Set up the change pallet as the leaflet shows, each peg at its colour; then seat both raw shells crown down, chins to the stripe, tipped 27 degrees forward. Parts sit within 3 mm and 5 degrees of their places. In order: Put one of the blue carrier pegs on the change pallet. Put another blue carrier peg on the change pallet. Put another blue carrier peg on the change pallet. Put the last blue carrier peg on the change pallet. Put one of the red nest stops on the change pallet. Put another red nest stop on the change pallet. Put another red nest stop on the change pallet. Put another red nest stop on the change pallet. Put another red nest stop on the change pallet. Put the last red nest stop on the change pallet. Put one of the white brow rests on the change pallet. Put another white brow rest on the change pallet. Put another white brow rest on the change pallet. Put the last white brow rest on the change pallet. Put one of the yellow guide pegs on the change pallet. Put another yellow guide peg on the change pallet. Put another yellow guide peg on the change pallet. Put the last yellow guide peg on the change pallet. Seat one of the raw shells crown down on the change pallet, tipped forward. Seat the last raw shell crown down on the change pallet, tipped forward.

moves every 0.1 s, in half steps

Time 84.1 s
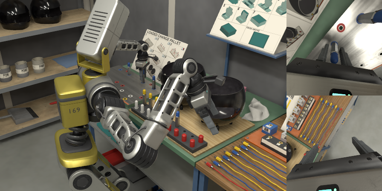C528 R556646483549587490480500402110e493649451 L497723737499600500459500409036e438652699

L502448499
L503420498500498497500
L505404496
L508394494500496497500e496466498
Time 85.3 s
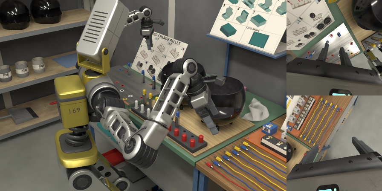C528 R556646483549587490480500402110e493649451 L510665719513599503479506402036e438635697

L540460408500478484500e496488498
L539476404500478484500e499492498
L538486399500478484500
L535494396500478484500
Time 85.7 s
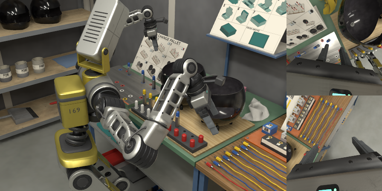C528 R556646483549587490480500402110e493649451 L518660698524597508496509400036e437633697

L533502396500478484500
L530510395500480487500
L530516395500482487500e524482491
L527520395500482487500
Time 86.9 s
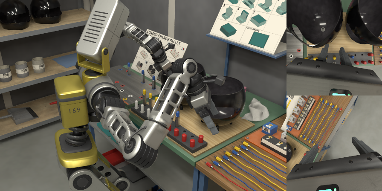C528 R556646483549587490480500402110e493649451 L534676633544586526540507409036e468622681

L520548406500482487500e584496426
L522552409500482487500e584504419
L521558413500482487500
L520566421500482487500
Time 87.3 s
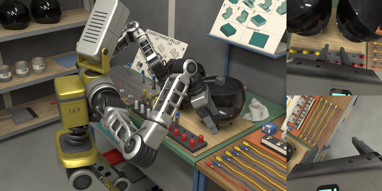C528 R556646483549587490480500402110e493649451 L538688613548582533553503415036e486622663

L520570431500484487500
L515564455500490490500
L507550477499494496500
L502528493499498498500
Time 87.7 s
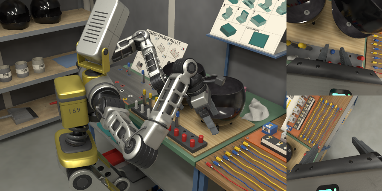C528 R556646483549587490480500402110e493649451 L540700605549579536559500419036e496630651

hold
hold
hold
hold
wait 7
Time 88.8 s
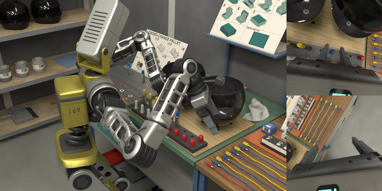C528 R556646483549587490480500402110e493649451 L541701605550579536559500419036e497631651

L501528502e505508493
L500556503
L498574501
L500574500
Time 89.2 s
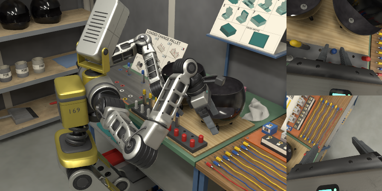C528 R556646483549587490480500402110e493649451 L540711605550579536559500419036e499636649

L500558500
L500536500
L500516500
hold
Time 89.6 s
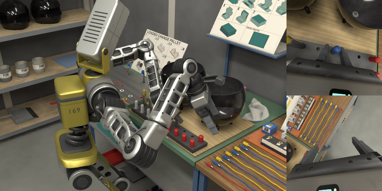C528 R556646483549587490480500402110e493649451 L540719605550579536559500419036e500642648

hold
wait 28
L500500500500500500464
hold
hold
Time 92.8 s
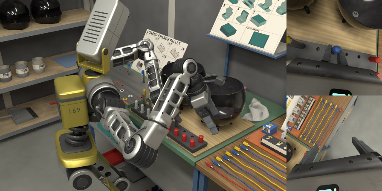C528 R556646483549587490480500402110e493649451 L541719605550579536558500419018e500642648

hold
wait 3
L500474500e496476501
L498446501
L493420508500498500500
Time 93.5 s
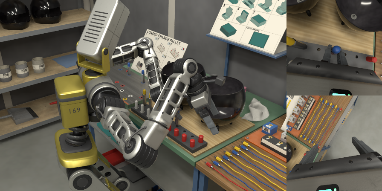C528 R556646483549587490480500402110e493649451 L540714605550579536559500419019e499637649

L485410514500496503500
L473408531497492505500e463444544
L460418549493490508500e452448558
L449432565493488508500e443460570
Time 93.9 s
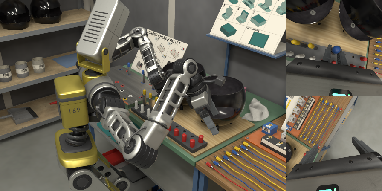C528 R556646483549587490480500402110e493649451 L535695612545582536562500422019e492626658

L444446577493484508500e435472576
L441460584493482508500e429482578
L441468590493482508500e421492577
L442476591495484507500e415502577
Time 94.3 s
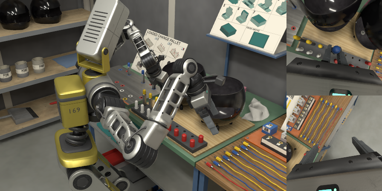C528 R556646483549587490480500402110e493649451 L523686629537586536571499430019e476622675

L443482593495484507500e409510572
L443488596495482507500e405518567
L444490597497482505500e400526561
L445494599498482504500e397534553
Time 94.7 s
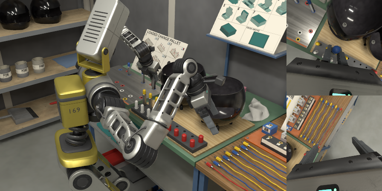C528 R556646483549587490480500402110e493649451 L511682649529588537579499439019e456626690

L448496599498482504500e395542544
L450500598497484502500e395548534
L450502598497484502500e397552525
L451504599498484501500e404556514
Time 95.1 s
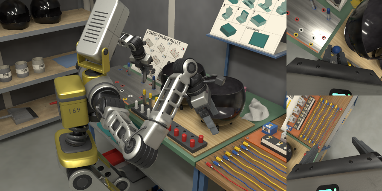C528 R556646483549587490480500402110e493649451 L500682671523590537586499449019e433636698

L452504601501482502500e409556508
L452506601501482502500
L455508601500484500500
L458510602500484500500
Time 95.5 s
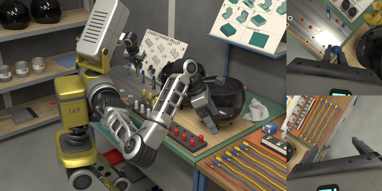C528 R556646483549587490480500402110e493649451 L490684692518590539591499459019e415648698

L458510602503484500500
L458510602503484500500
L458512602503484500500
L461514602504484499500
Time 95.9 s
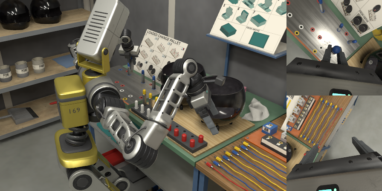C528 R556646483549587490480500402110e493649451 L482686711514590541595500469019e404656695

L462516604504484499500e479522489
L465518604506484498500
L465520604506484498500
L465520604507486499500
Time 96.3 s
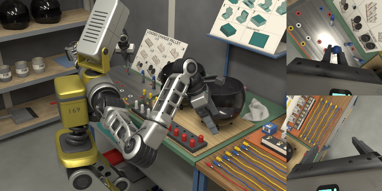C528 R556646483549587490480500402110e493649451 L473691736509589545598500482019e400660693

L467520604507486499500
L470522605507484499500
L472526603510484500500
L473528602510486500500
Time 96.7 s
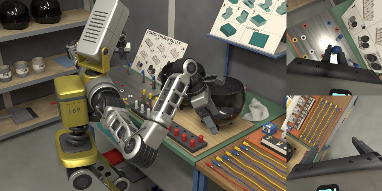C528 R556646483549587490480500402110e493649451 L466696758503587549600500493019e402658694

L475530604512486499500
L477534604512486499500
L479538600513486500500
L484544596513488500500
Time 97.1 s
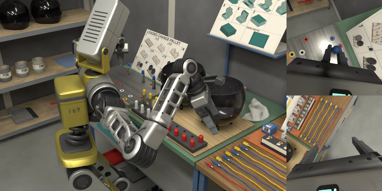C528 R556646483549587490480500402110e493649451 L460704780498583555600500504019e411653697

L486548590513488500500
L494546563510492500500
L501540537507496499500
L505524516
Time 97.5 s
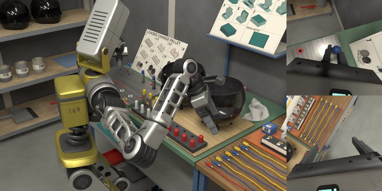C528 R556646483549587490480500402110e493649451 L457714794494579560599500510019e426653699

L507508505503500500500
hold
L502498499
hold
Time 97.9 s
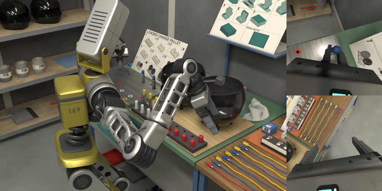C528 R556646483549587490480500402110e493649451 L458715794494579561599500510019e427653699

hold
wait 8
L500500500
L500506500
L501514502
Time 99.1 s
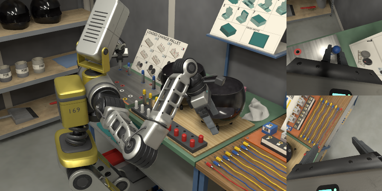C528 R556646483549587490480500402110e493649451 L458715794494579561599500510019e428653699

L500518500
L500520500
L500524500
L500526500
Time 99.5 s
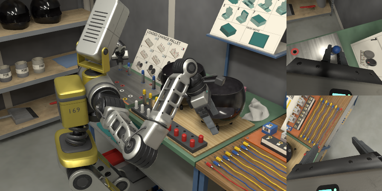C528 R556646483549587490480500402110e493649451 L458720795494579561599500510019e430655700

L500518500
hold
hold
hold
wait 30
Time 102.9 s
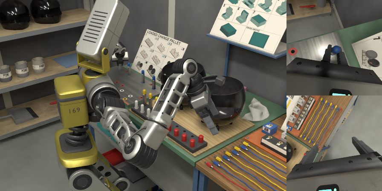C528 R556646483549587490480500402110e493649451 L458722795494579562599500510019e430656699

L500504500500500500516
hold
hold
hold
hold
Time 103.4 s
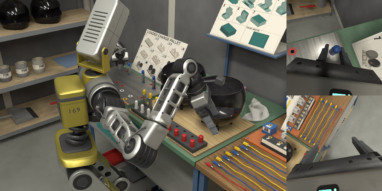C528 R556646483549587490480500402110e493649451 L458722795494579562599500510035e430656699

hold
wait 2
L501480489497502500500
L503460472496504501500
L506448442494506502500
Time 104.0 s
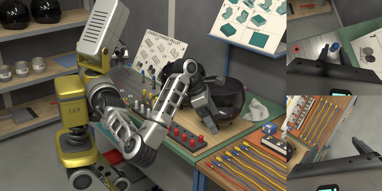C528 R556646483549587490480500402110e493649451 L458717790494580560600501508035e425653699

L510448419492510503500
L514452405492514503500
L518458397491514505500
L522466392490514503500
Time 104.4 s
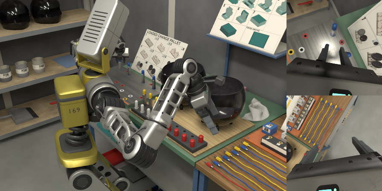C528 R556646483549587490480500402110e493649451 L461707769498583556600503498035e407655696

L523472390490514503500
L525476389489514506500
L526478388488516507500
L528482387488516504500
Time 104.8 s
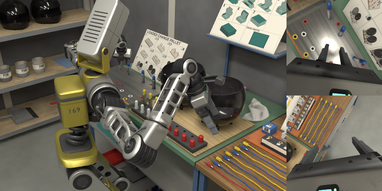C528 R556646483549587490480500402110e493649451 L466701746501587550599506487035e399657693

L528484387488514504500
L531488387487514505500
L534490387487516505500
L535490386488516504500
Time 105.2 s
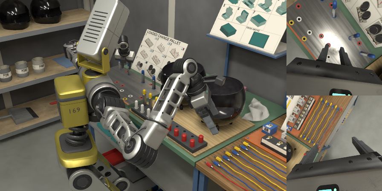C528 R556646483549587490480500402110e493649451 L472698725504590544597507477035e399656692

L535492386489516506500
L537494385488516507500
L538496386487516505500
L538496386487516505500
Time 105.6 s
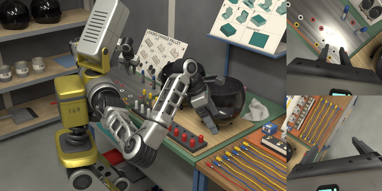C528 R556646483549587490480500402110e493649451 L480696698505593536593509464035e406653696

L538498386487516505500
Re500502500 L541500387488516504500e582470517
L542500388488516504500
L543500390489516506500
